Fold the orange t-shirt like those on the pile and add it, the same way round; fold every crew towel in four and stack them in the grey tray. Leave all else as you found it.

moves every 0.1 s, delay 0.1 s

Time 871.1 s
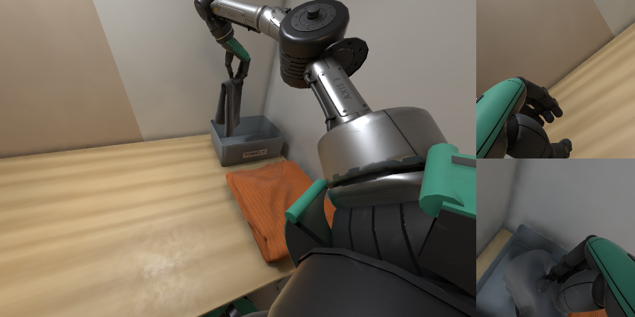C540 R500542412491599511594505534000t528542623i520556627m504547625r487547621l472549609e531506330 L369571263489594533529534411030t515476624i521431625m504431625r487430622l472428609e404536144 E457535

R501518501
R501518500
R500518500
R500517500
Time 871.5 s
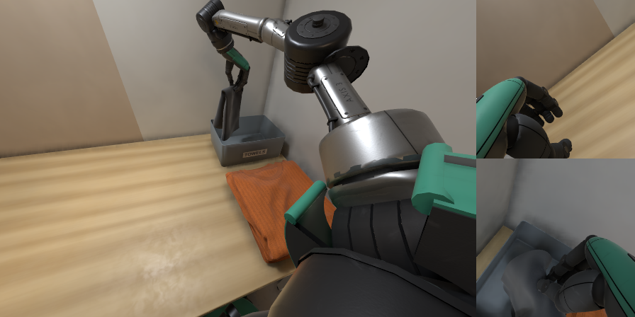C540 R501549412491599512594505534000t528542623i520556627m504547625r487547621l472549609e534509331 L369571263489594533529534411030t515476624i521431625m504431625r487430622l472428609e404536144 E457535

R500510500
R500504500
hold
hold
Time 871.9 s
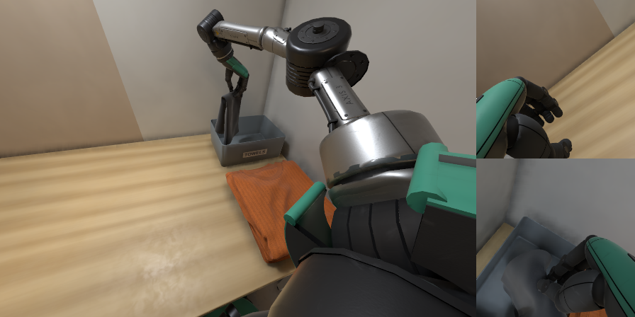C540 R501553412491599512594505534000t528542623i520556627m504547625r487547621l472549609e535510332 L369571263489594532529534411030t515476624i521431625m504431625r487430622l472428609e404536144 E457535

hold
hold
hold
R500506499
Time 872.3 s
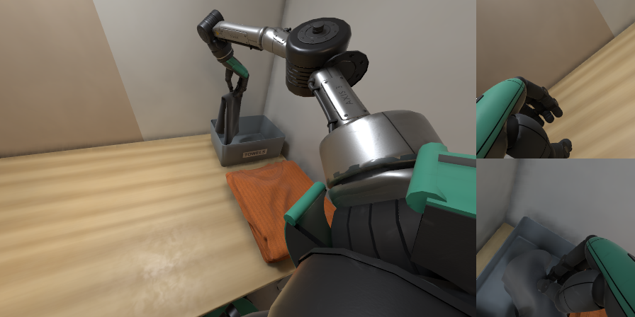C540 R501553412491599512594505533000t528542623i520556627m504547625r487547621l472549609e535510332 L369571263489594533529534411030t515476624i521431625m504431625r487430622l472428609e404536144 E457535

R500511499
R501514500
R501512500
R500510500
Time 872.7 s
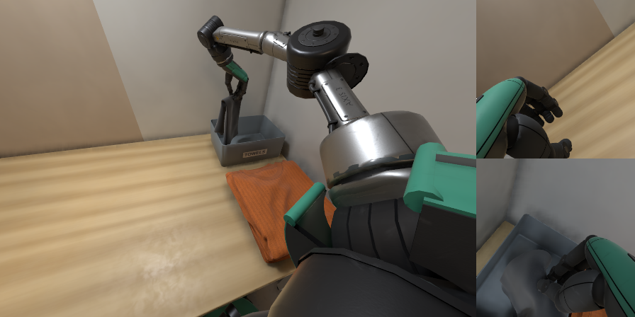C540 R501557412491599512594505534000t528542623i520556627m504547625r487547621l472549609e536511332 L369571263489594533529534411030t515476624i521431625m504431625r487430622l472428609e404536144 E457535

R500507500
R500504500
R500502500
R500501499
